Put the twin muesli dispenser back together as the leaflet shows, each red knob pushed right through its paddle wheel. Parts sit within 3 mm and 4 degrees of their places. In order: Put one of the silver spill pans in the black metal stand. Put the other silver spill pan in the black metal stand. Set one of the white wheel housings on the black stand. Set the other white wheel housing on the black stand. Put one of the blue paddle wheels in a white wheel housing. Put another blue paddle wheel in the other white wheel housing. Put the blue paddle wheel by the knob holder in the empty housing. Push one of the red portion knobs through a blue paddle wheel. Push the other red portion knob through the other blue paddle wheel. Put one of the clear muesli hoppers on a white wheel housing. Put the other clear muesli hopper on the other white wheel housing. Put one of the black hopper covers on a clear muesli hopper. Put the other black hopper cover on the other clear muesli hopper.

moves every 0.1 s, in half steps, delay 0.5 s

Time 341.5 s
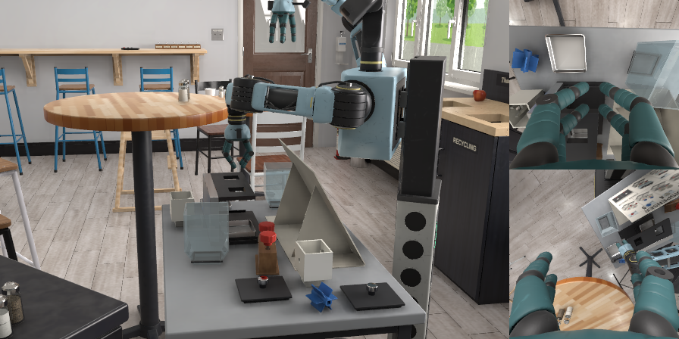C516 R524523734500600500465500406111t519434631i519566631m481566631r481434631e590505746 L484628705502600497599498517014t519515631i519485631m481485631r481515631e499562633

L498516496502500504500
hold
L501502497
hold
Lt500502500i500498500m500498500r500502500
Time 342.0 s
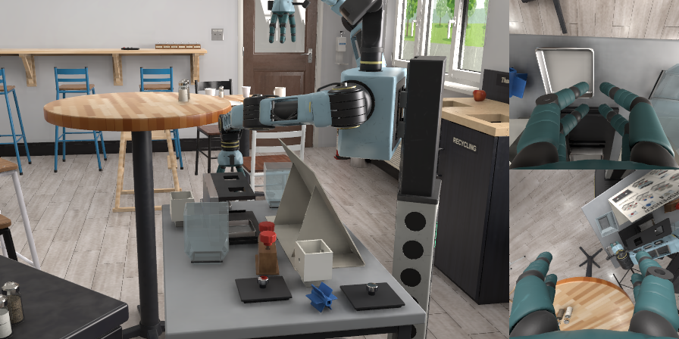C516 R524523734500600500465500406111t519434631i519566631m481566631r481434631e590505746 L480648709501600499598499518014t519515631i519485631m481485631r481515631e504572639

L504510498
L504524500
L504540500
L504548500501498502500
L504546498
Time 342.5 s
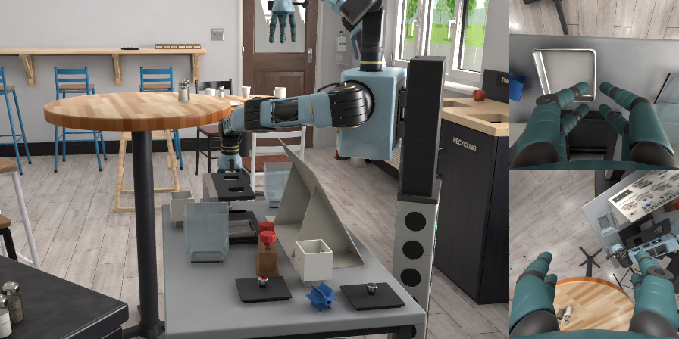C516 R524523734500600500465500406111t519434631i519566631m481566631r481434631e590505746 L480650709500600500598500518014t519515631i519485631m481485631r481515631e504573639

L504538498
L501524497
hold
hold
hold
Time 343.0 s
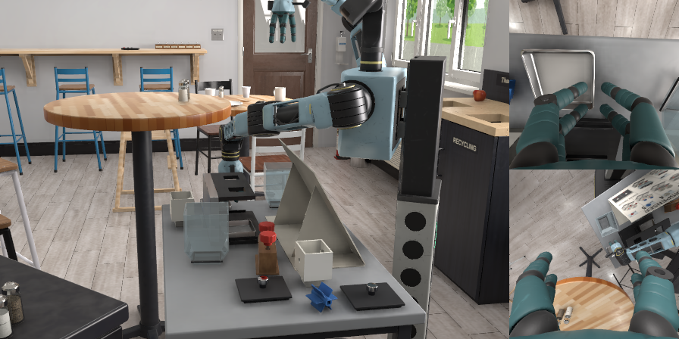C516 R524523734500600500465500406111t519434631i519566631m481566631r481434631e590505746 L480658709500600500598500519018t519517631i519483631m481483631r481517631e507578642

hold
hold
hold
hold
L502498495
hold
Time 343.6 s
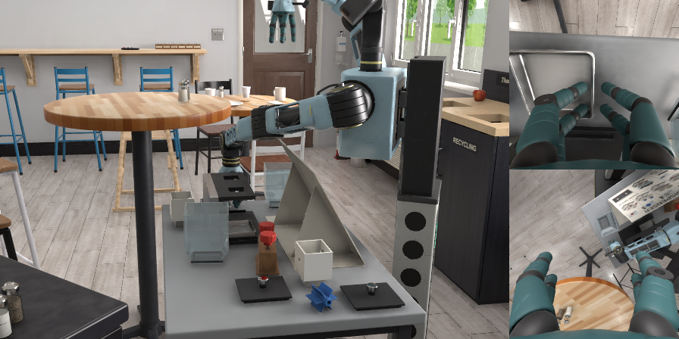C516 R524523734500600500465500406111t519434631i519566631m481566631r481434631e590505746 L480661709499600500598501519018t519517631i519483631m481483631r481517631e509580643

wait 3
Lt500496500i500505500m500505500r500495500
hold
Lt500496500i500505500m500505500r500495500
Lt500496500i500506500m500505500r500495500
Lt500496500i500506500m500505500r500495500
Lt500496500i500506500m500505500r500495500
Lt500496501i500501500m500505500r500495500
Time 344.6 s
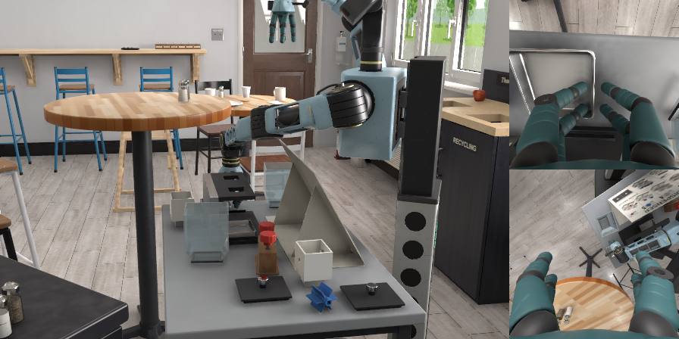C516 R524523734500600500465500406111t519434631i519566631m481566631r481434631e590505746 L480661709499600500598501519016t519516631i519484631m481484631r481516631e509580642

Lt500496501m500503500r500499500
L504484498t500495497i500511495m500510495r500490495
L504460498501500497500t500483489i500530481m500528482r500472482
L509422495502502495500t500474481i500542466m500541466r500460467
L517384493503504489500t500472479i500543461m500542461r500458462
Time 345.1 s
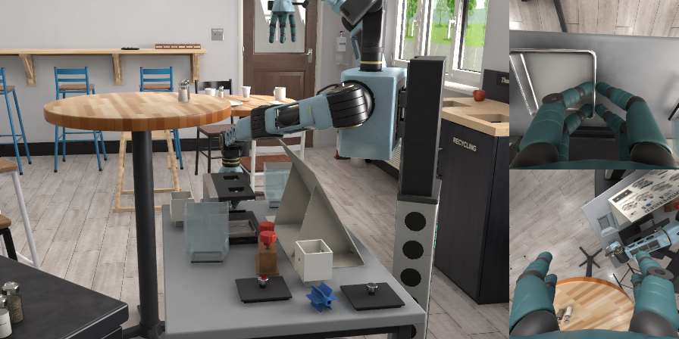C516 R524523734500600500465500406111t519434631i519566631m481566631r481434631e590505746 L480661709499600500598501519001t519509631i519492632m481491631r481508632e509580642

L529354491504506482500t500473480
L542340488505508472500t500473481m500542461
L552336483506510465500
L563340477508510457500t500474482e469442456
L569354468510508451500e469458453
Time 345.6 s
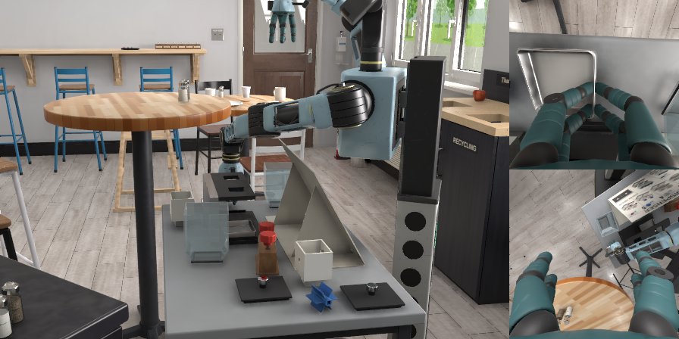C516 R524523734500600499465500406111t519434631i519566631m481566631r481434631e590505746 L481656709500600500598500519000t519506630i519494631m481493631r481506630e506577640

Re498500501 L573374462509508450500e475472450
L570400457507506450500
L565426453506504453500
L559450449505502456500
L556472444504500457500
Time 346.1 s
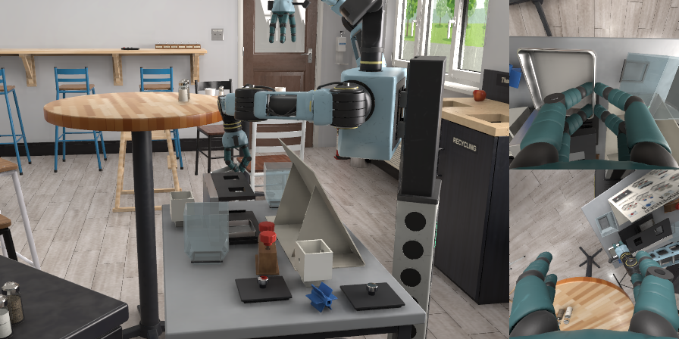C516 R524523734500600499465500406111t519434631i519566631m481566631r481434631e590505746 L490624707521598504597479513000t519506629i519494631m481493631r481505630e496561629

L552496437502498462500
L547520428500496468500
L542542427498496480500
L532560430497496495500
L522572437496498509500
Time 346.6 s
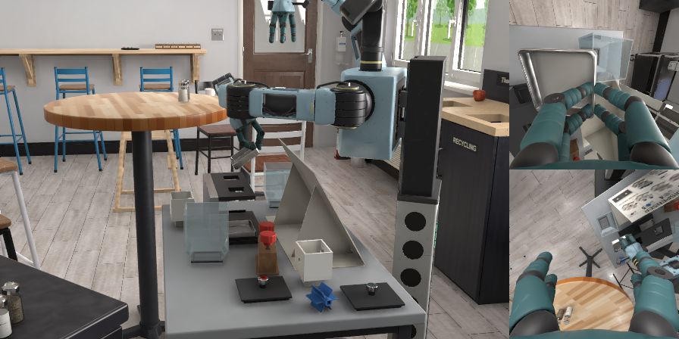C516 R524523734500600499465500406111t519434631i519566631m481566631r481434631e590504746 L504607699550586508586450509000t519506629i519494631m481493631r481505630e491562618

L515576448494498522500
L509576458493498529500e498500467
L505572468493498536500
L499570473494500540500
L497566479494500540500
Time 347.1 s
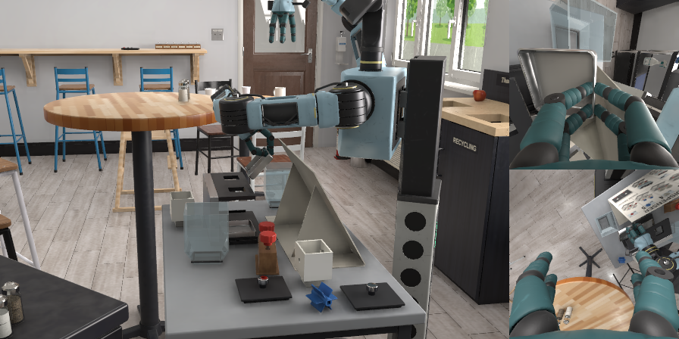C516 R524523733500600499465500406111t519434631i519566631m481566631r481434631e590504746 L512613686561578509578438511000t519506629i519494631m481493631r481505630e489569603

L494566481494500542500
L491566484494500542500i500543460m500543460r500460464
L488564486494500542500
L484564488494500542500
L483562486494500542500
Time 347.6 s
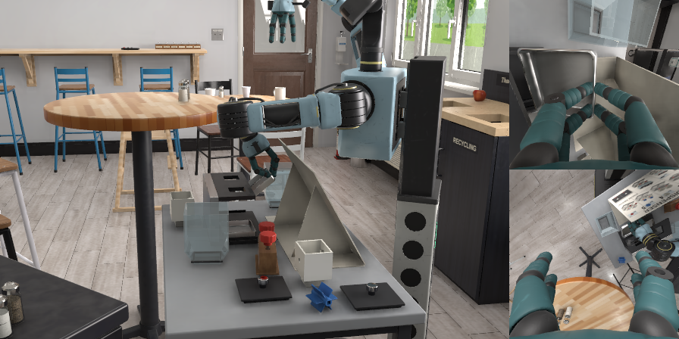C516 R524523733500600499465500406111t519434631i519566631m481566631r481434631e590505746 L513628678543590506589456514000t519506629i519494631m481493631r481505630e489569599

L484558488496500539500
L486544492497500531500
hold
hold
L501502497
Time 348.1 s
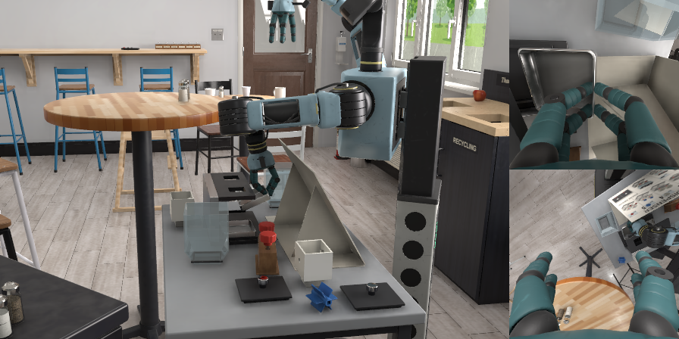C516 R524523733500600500465500406111t519434631i519566631m481566631r481434631e590505746 L510641676519598502597481516000t519506629i519494631m481493631r481505630e489568601

L501500497
L501500497501500502500
hold
hold
L502498499t500475483m500543459
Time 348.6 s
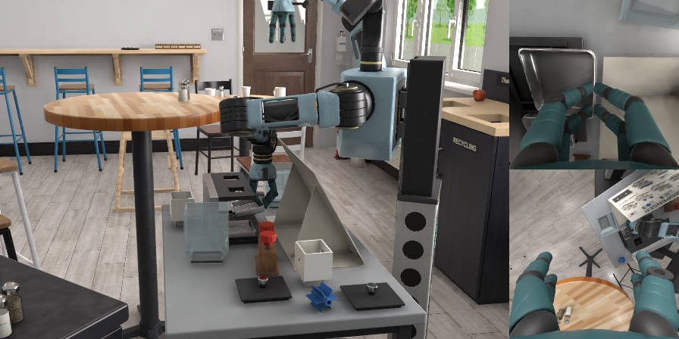C516 R524523733500600500465500406111t519434631i519566631m481566631r481434631e590505746 L507649674500600500599500516000t519506629i519494631m481493631r481505630e489568605

L497504499500500504500
L487514501496498509500
L482524501497498511500
L481530499
L487528498498498505500
L492524498
L496520497
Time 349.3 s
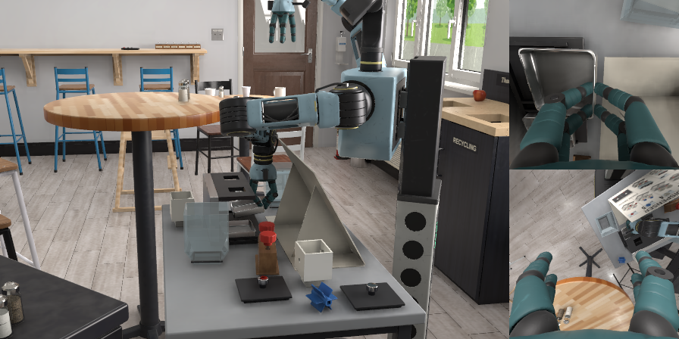C516 R524523733500600500465500406111t519434631i519566631m481566631r481434631e590505746 L506650674499600500599501516000t519506629i519494631m481493631r481505630e489569605

L499514498
L499510498
hold
hold
hold
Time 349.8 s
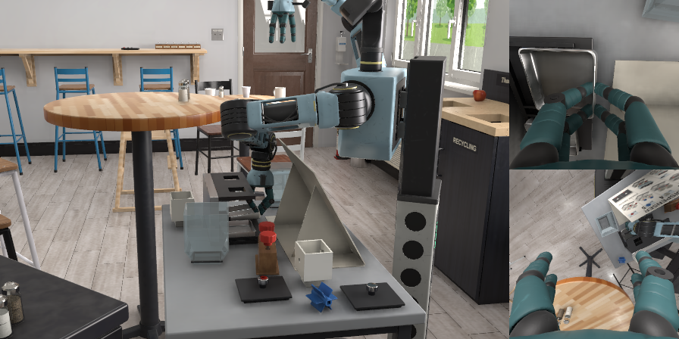C516 R524523733500600500465500406111t519434631i519566631m481566631r481434631e590505746 L503655674495600498598506517000t519506629i519494631m481493631r481505630e490571607

hold
L502500499t500486493i500525484m500526483r500476485
Lt500499500i500499500m500501500r500501500
Lt500502500i500498500m500498500r500502500
Lt500504500i500496500m500496500r500503500
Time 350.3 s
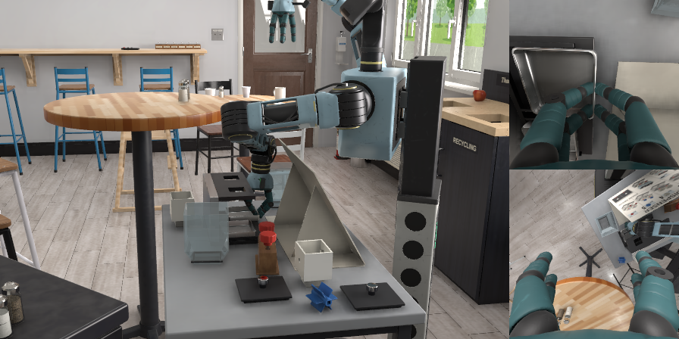C516 R524523733500600500465500406111t519434631i519566631m481566631r481434631e590505746 L503657674494600498598506517000t519506629i519494631m481494631r481506630e490572607

Lm500497499r500503499
hold
Li500496500m500497500r500503500
Lt500501500r500503500
L504490498t500502501m500498500r500503501
L506472499501502502500
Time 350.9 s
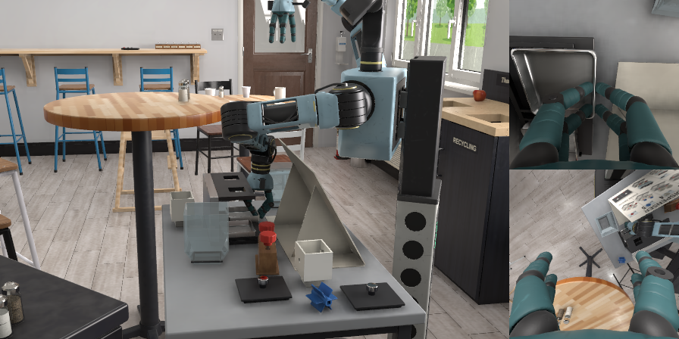C516 R524523733500600500465500406111t519434631i519566631m481566631r481434631e590505746 L503657675494600498598506517003t519510630i519491631m481490631r481509631e490572607

L514462504502502499500t500502501i500499500m500499500
L523466512502502492500
L531482519503502485500
L539500522504502477500
L535516517505500479500
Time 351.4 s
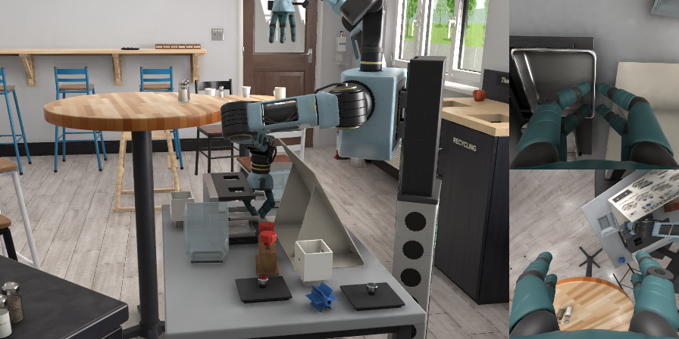C516 R524523733500600500465500406111t519434631i519566631m481566631r481434631e590505746 L503657675494600498598506517009t519512630i519487631m481487631r481513630e490572607

L524528510
L504530503501500497500
L482522496499500510500
L469512494498500517500e501490513
L464504493496500523500
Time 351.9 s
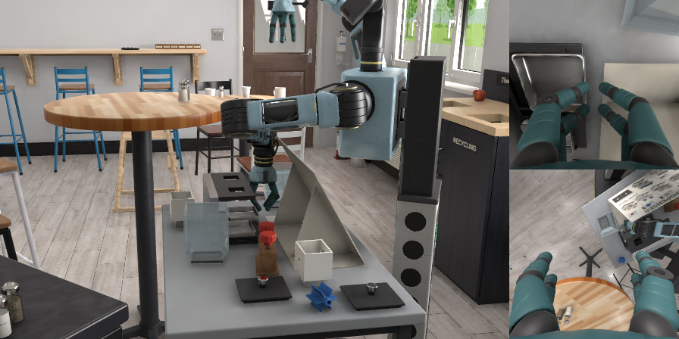C516 R524523733500600500465500406111t519434631i519566631m481566631r481434631e590505746 L507652677500600499599500516012t519514631i519486631m481486631r481514631e490571608

L464500493496500523500
L468500492497500520500
L476500493498500517500
L483500494499500514500
L489498497500500512500
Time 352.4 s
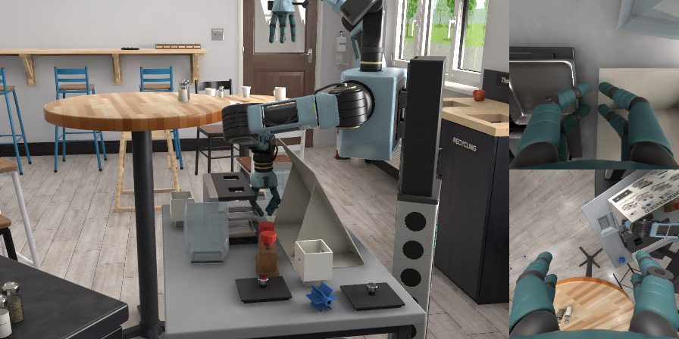C516 R524523733500600500465500406111t519434631i519566631m481566631r481434631e590505746 L507657678500600499599500516011t519514631i519486631m481486631r481514631e490572610

L495498498499500507500
hold
hold
hold
hold
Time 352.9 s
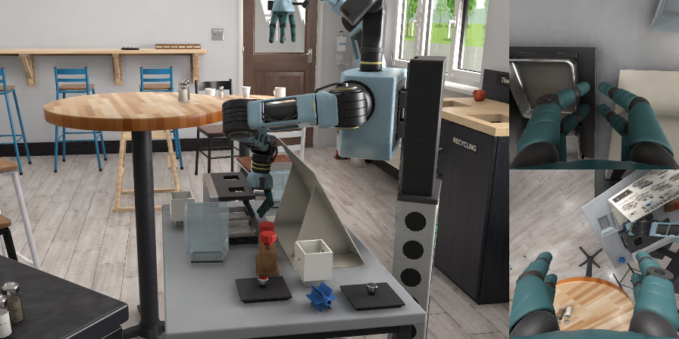C516 R524523733500600500465500406111t519434631i519566631m481566631r481434631e590505746 L501657677488599498598512516011t519514631i519486631m481486631r481514631e490570611

L498500496
hold
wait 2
L499498498
hold
L507494501500500496500t500501500i500497501m500498501r500501500
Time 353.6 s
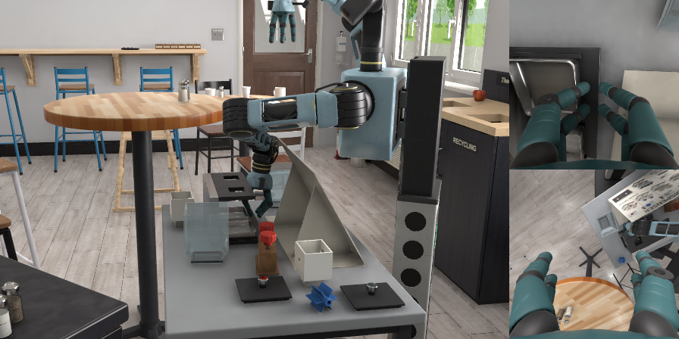C516 R524523733500600500465500406111t519434631i519566631m481566631r481434631e590505746 L500657677486599497598514516011t519514631i519486631m481486631r481514631e490570612

L522484502502500487500m500497501
L534462504503500480500r500501500
L539436504505500479500i500499500m500499500
L535404501504500482500
L524374498504498486500i500501500
L507354484502492487500
L487350464502482487500
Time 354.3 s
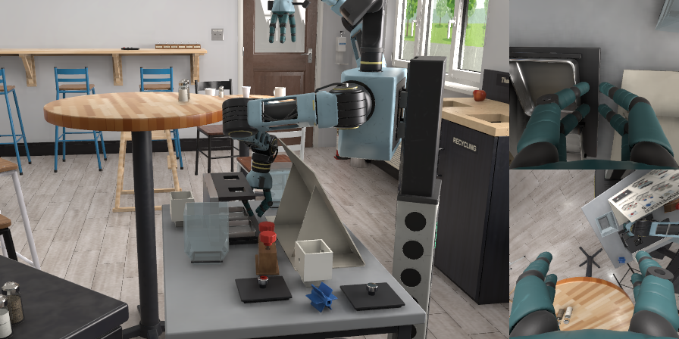C516 R524523734500600500465500406111t519434631i519566631m481566631r481434631e590505746 L502656677490599498598511516014t519515631i519485631m481485631r481514631e490570610

L464362440501466490500
L444382415499448494500
L428404398497432499500
L416420389496420502500
L410432387495414503500e527470391
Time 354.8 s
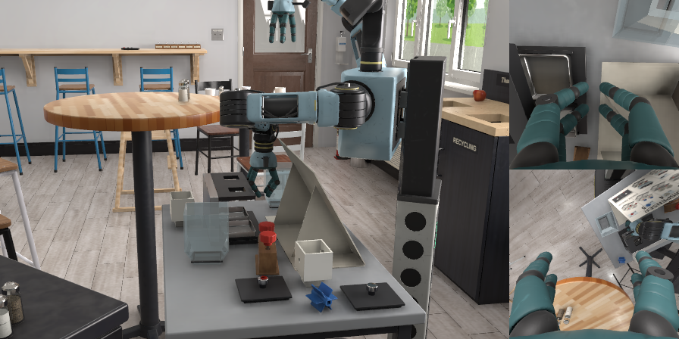C516 R524523734500600499465500406111t519434631i519566631m481566631r481434631e590505746 L507635677500600501598500518014t519515631i519485632m481485631r481515631e488560603

L410440387495414503500e532476400
L418450397495422503500e531482416
L430458415496434505500e528488434
L450470438496452502500e520492457
L473482463
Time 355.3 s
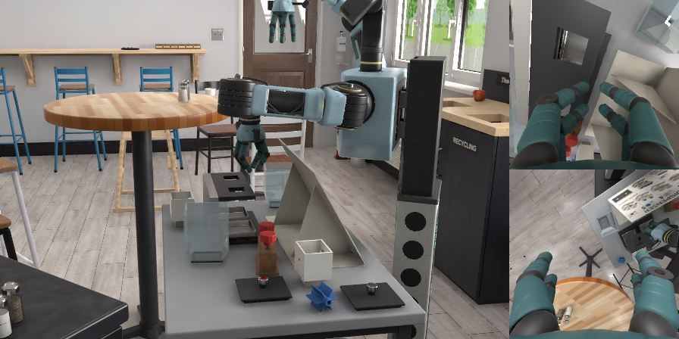C516 R524523733500600499465500406111t519434631i519566631m481566631r481434631e590505746 L494614660502600502584497555014t519515631i519485632m481485631r481515631e491552580

L489490483498486501500
hold
hold
hold
hold
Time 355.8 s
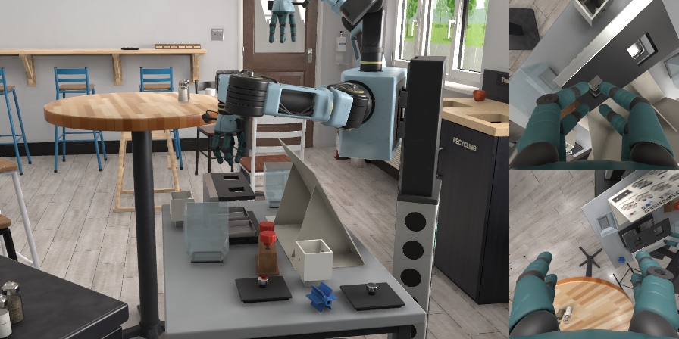C516 R524523733500600500465500406111t519434631i519566631m481566631r481434631e590505746 L480605644500600501552499585014t519515631i519485632m481485631r481515631e495550568

hold
hold
L501500502
hold
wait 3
B500500503
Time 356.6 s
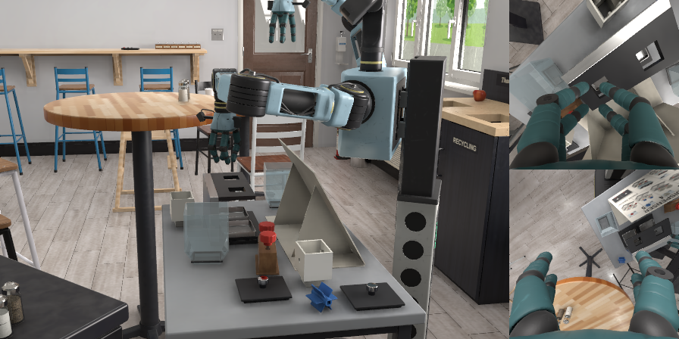C516 R524523733500600500465500406111t519434631i519566631m481566631r481434631e590505746 L479604642500600500547500588014t519515631i519485632m481485631r481515631e496549567

B499499511
B498498523
B497497536
B496496547
B495496557
B494495565
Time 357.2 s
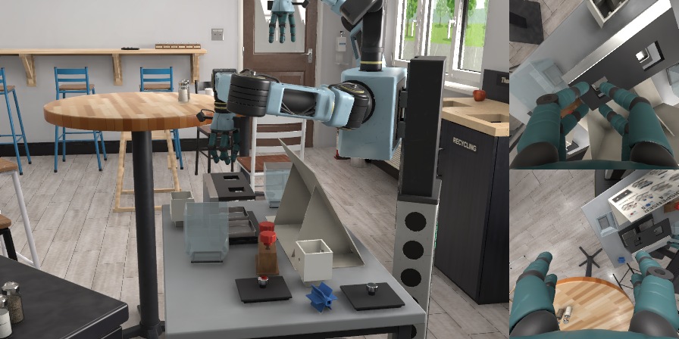C516 R523523732500600500466500406111t519434631i519566631m481566631r481434631e589505746 L479604641500600500546500589014t519515631i519485632m481485631r481515631e497549566

B494494570
B494494574
B494494576
B493494576
B494494573
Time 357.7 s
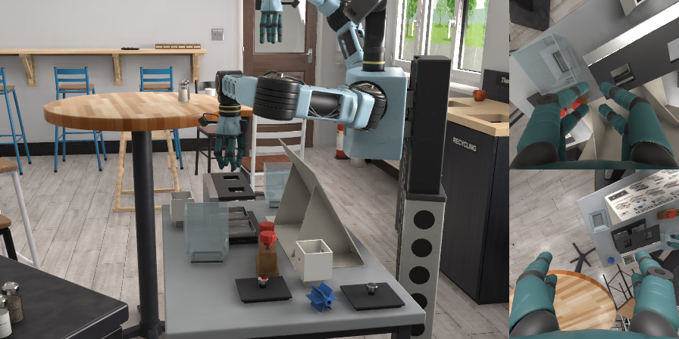C516 R512523721500600500482500402111t519434631i519566631m481566631r481434631e577505746 L484604623500600500531500595014t519515631i519485632m481485631r481515631e511549555

B494494568
B495495561
B495496553
B496497543
B497498532
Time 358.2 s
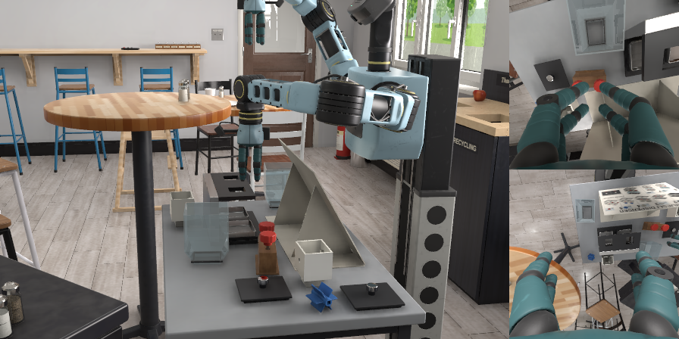C516 R499523697501600500510500400111t519434631i519566631m481566631r481434631e555505739 L499604595500600500503500600014t519515631i519485632m481485631r481515631e544549537

B499498519
B500499508
hold
hold
hold
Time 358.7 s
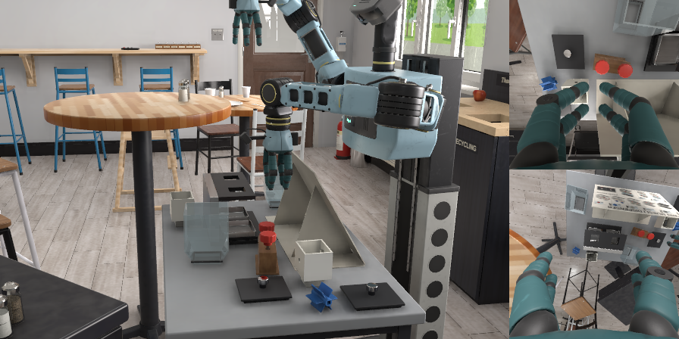C516 R494523678501600500530500405111t519434631i519566631m481566631r481434631e539505730 L514604578500600500483500599014t519515631i519485632m481485631r481515631e572549531

hold
R501500506500502500500
R495502523501506502500
R486506553501516506500e513506527
R476514593503528510500e525512550
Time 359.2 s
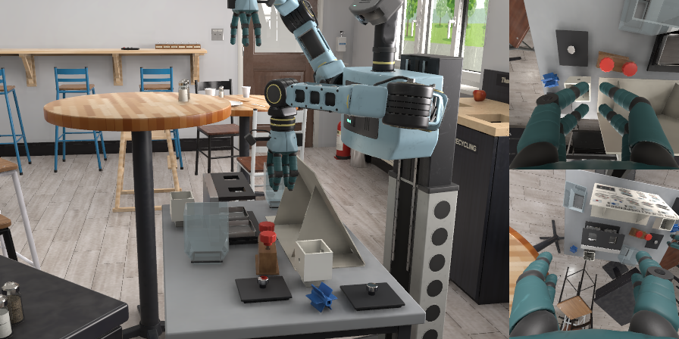C516 R493523676501600500532500405111t519434631i519566631m481566631r481434631e536505728 L516604577500600500481500598014t519515631i519485632m481485631r481515631e576549530

R472526635504540511500e538522573
R470546670503548510500e544538592
R473572695503552505500e550556607
R480606703501552502500e549580614
R489642691500546496500e543602615
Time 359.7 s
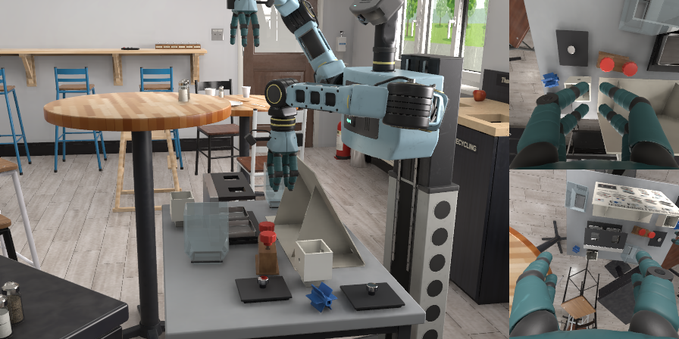C516 R491524681499600500527501404111t519434631i519566631m481566631r481434631e537505730 L516604577500600500481500598014t519515631i519485632m481485631r481515631e576549530

R497678657497536490500e531624606
R503702605497522486500e514640591
R505716543496506484500e492648568
R506712483497488486500e470648544
R508694427499474489500e450640521
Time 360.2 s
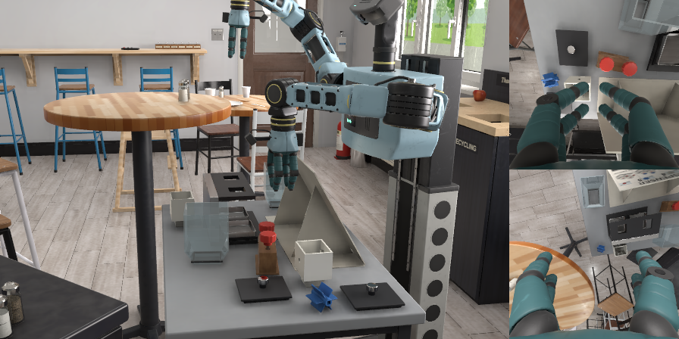C516 R486537715495600502495502400111t519434631i519566631m481566631r481434631e546514749 L516604577500600500481500598014t519515631i519485632m481485631r481515631e576549530

R512666389500462496500e435624502
R516634368500456500500e428612485
R520602366498454505500e428592473 Le499496503
R522574378499458507500e433566471
R519548398499464510500
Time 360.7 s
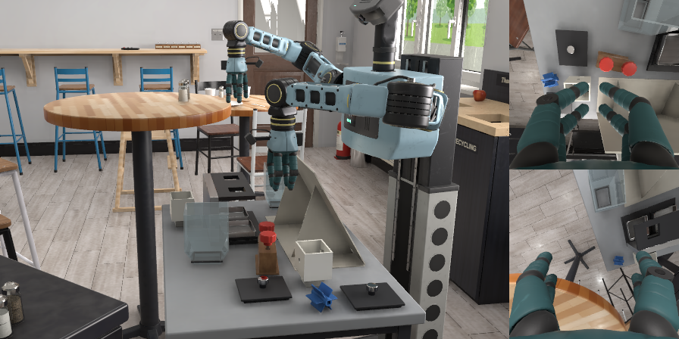C516 R486576731504600498485499401111t519434631i519566631m481566631r481434631e549541767 L516604577500600500481500598014t519515631i519485632m481485631r481515631e576549530

R517528427500472509500
R513514457
hold
hold
R503500496
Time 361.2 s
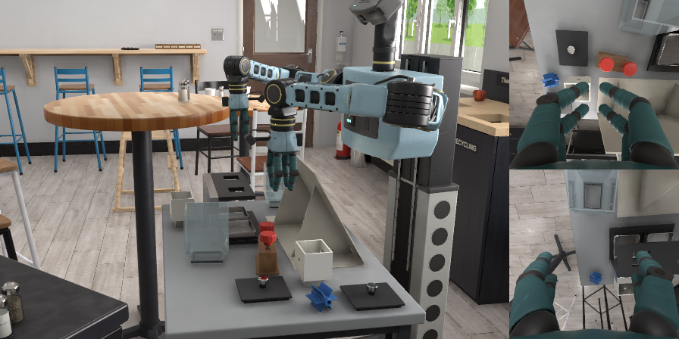C516 R489601705503600500515500401111t519434631i519566631m481566631r481434631e534564763 L516604577500600500481500598014t519515631i519485632m481485631r481515631e576549530

hold
hold
hold
hold
hold
R504498500
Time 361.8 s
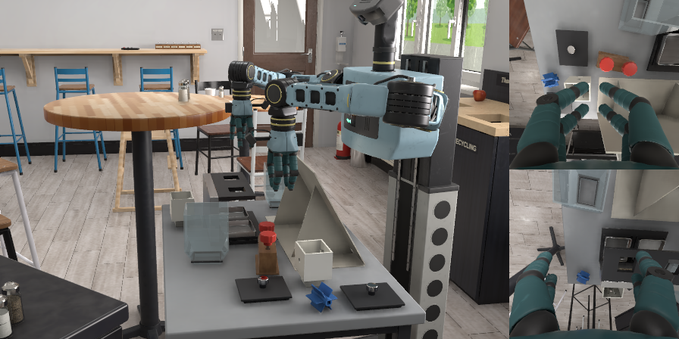C516 R490603700500600500523500403111t519434631i519566631m481566631r481434631e531566762 L516604577500600500481500598014t519515631i519485632m481485631r481515631e576549530

hold
hold
R503498501
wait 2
R482506487t500505500i500495500m500495500r500505500
R458516470
R424530449t500502500i500498500m500498500r500502500
R398542431498502501500t500508502i500487503m500487503r500513503e417556416
R378550419t500501500i500499500m500499500r500501500
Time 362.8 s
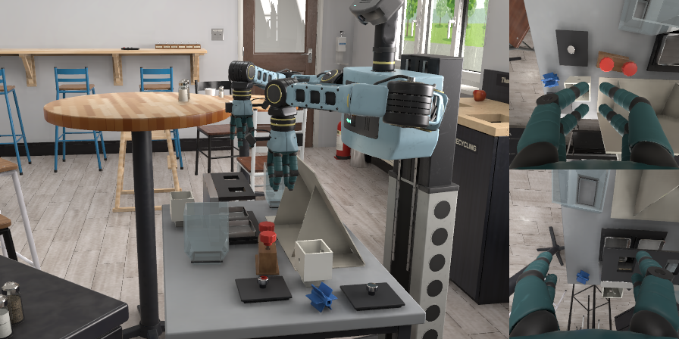C516 R490603700500600500523500403111t519434631i519566631m481566631r481434631e531565762 L516604577500600500481500598014t519515631i519485632m481485631r481515631e576549530

R368556411t500507501i500490502m500489502r500510502
R366560410500502504500t500497499i500504498m500504498r500496498
R366564410
R379568418
R397572429503502505500r500497499
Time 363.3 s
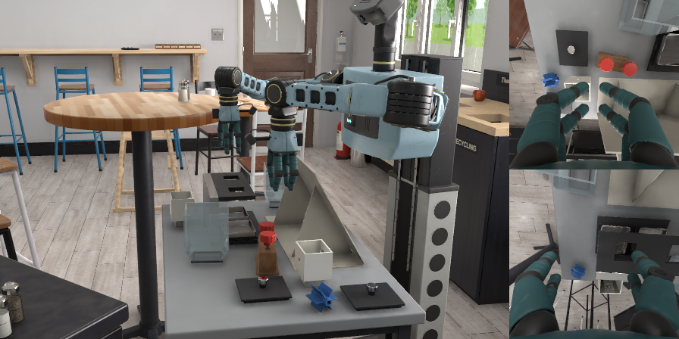C516 R475609690502600499522499402097t519442632i519556633m481556633r481444633e518575750 L516604577500600500481500598014t519515631i519485632m481485631r481515631e576549530

R427572451
R457566471501502506500m500501500
R479548487
hold
hold
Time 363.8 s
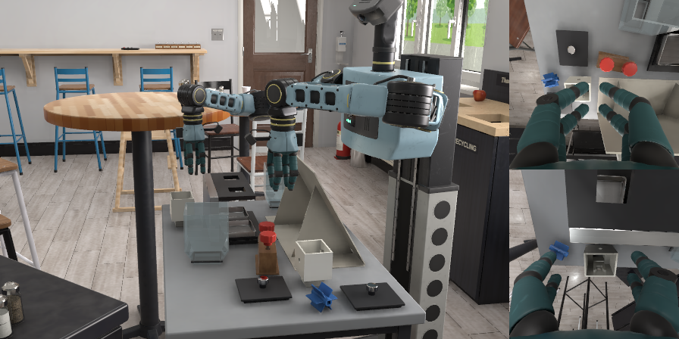C516 R451621675502600499521499402103t519440631i519560631m481559631r481440631e506580729 L516604577500600500481500598014t519515631i519485632m481485631r481515631e577549530

hold
hold
hold
R503514501
R503530501
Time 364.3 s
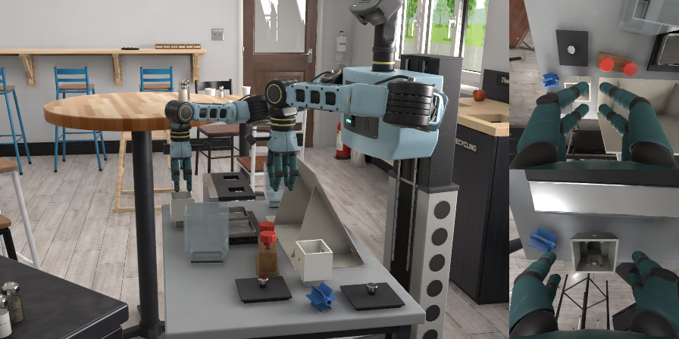C516 R443631670500600500520500402104t519440631i519560631m481561631r481440631e503582717 L516604577500600500481500598014t519515631i519485632m481485631r481515631e577549530

R503550501500502500500
R501560502
R501556502
R503546501
R503530501
hold
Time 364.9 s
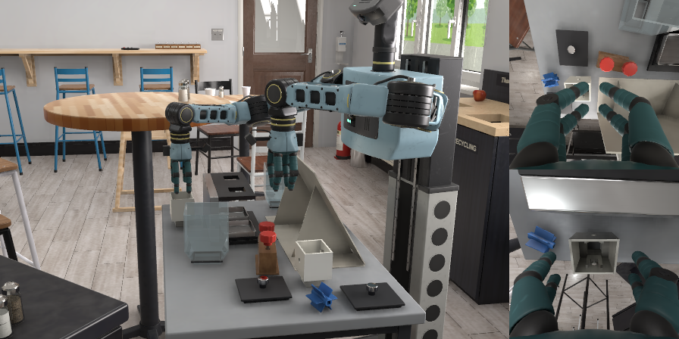C516 R443633670500600500520500402104t519440631i519560631m481561631r481440631e504583717 L516604577500600500481500598014t519515631i519485632m481485631r481515631e577549530

hold
hold
hold
hold
Rt500511500i500488500m500488500r500512500
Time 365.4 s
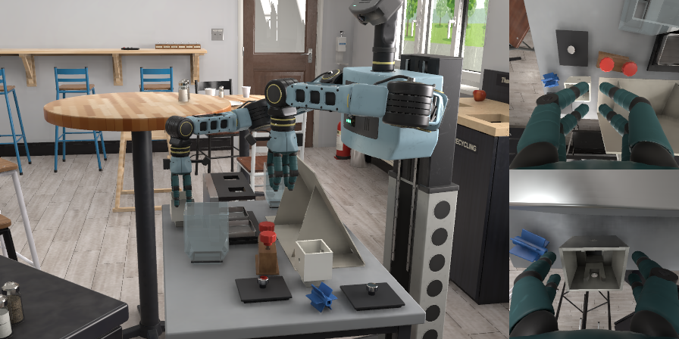C516 R443644670500600500519500402104t519440631i519560631m481561631r481440631e505586716 L516604577500600500481500598014t519515631i519485632m481485631r481515631e577549530

hold
Rt500510500i500488500m500488500r500512500
Rt500500499i500499500m500499500r500501500
Rt500509500i500485500m500485500r500515500
Rt500524499i500463496m500463496r500537496
Rt500537494i500445485m500445485r500555485
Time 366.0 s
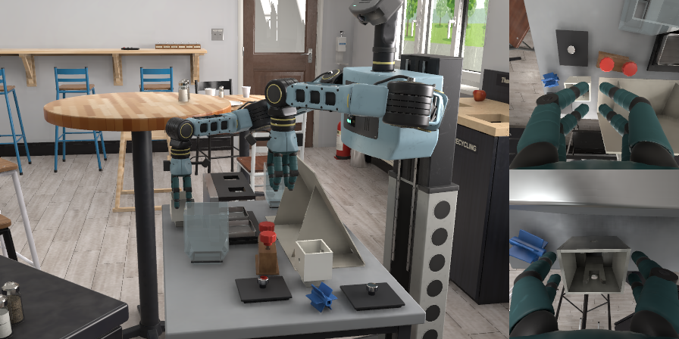C516 R443644670500600500519500402099t519442632i519558631m481558631r481442631e505587716 L516604577500600500481500598014t519515631i519485632m481485631r481515631e577549530

Rt500537493i500445483m500445483r500556483
R503486501t500534494i500447485m500448485r500553485
R503464501t500531496i500451488m500451488r500548488
R503430501t500528497i500455490m500455491r500544490
R507396501499500503500t500526498i500458492m500458492r500541492e487460514
R513366502497502504500t500525498i500460493m500460493r500540493
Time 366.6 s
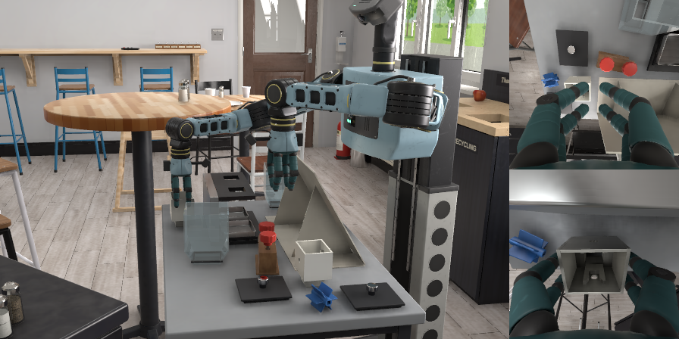C516 R443644670500600500519500402077t519453631i519547631m481547631r481454631e505587716 L516604577500600500481500598014t519515631i519485632m481485631r481515631e577549530

R524348503498502505500t500524499i500461494m500461494r500539494
R538344506498504505500m500462494r500538494
R552352508499504507500t500523498e498448538
R572372510t500525498i500460493m500460493r500540493e505444550
R595400514500502500500e512438562
